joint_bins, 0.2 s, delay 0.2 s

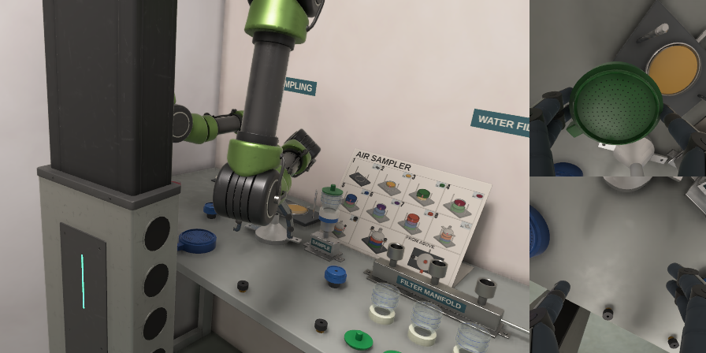R joints -11 -21 120 40 -108 81, 287 -114 104, 0 0 -100, 49 -87 0, 122, tips 0 -70 145, 12 69 147, -12 69 147. L joints -11 20 72 35 -74 116, 601 52 95, -1 0 -100, 31 -95 -1, 98, tips 0 57 145, 12 -59 147, -12 -59 147. Torso joints 787. Base. Camera -649 -621 582, 83 46 -30, 51 -86 9

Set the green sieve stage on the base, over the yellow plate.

128 128 128 128 128 128 245 128 128 128 128 128 128 128 128 128 123 150 83 122 161 143 170 128 128 128 128 128 128 128 128 128 128 128 128 128
